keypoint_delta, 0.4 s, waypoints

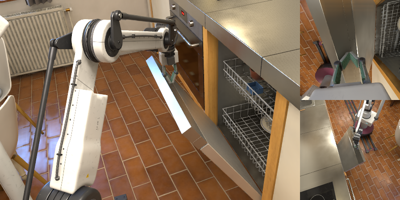R 11 704 1186, 0 100 1, 98 0 22, 0. Base. Camera 1418, -7 56 83, 99 12 0

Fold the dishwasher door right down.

R398574479501500498501500498 B500500500
